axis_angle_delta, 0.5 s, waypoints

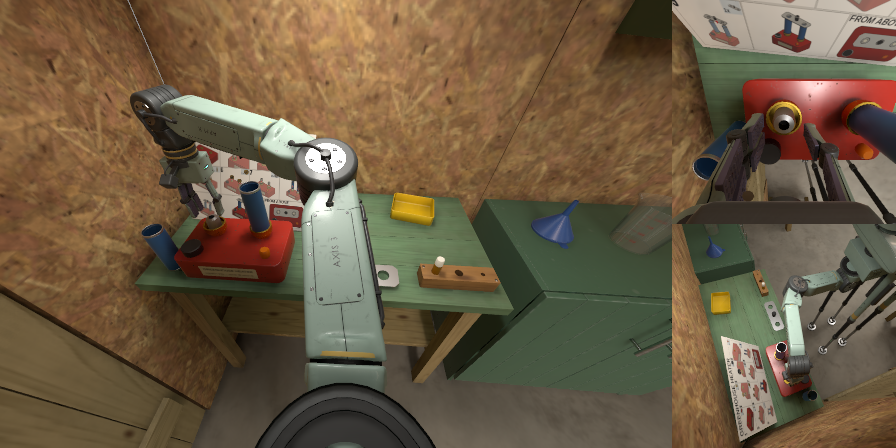R 697 384 960, 0 0 -100, 1 -100 0, 51. Base. Head 5 43. Camera 239 7 1353, 73 6 -68, 9 -100 0

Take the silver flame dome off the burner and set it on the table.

position: -0.1 0.0 -2.6; rotation: -0.12 0.04 -0.99 0.6; gripper: 4.2
base: 0.0 0.0 0.0
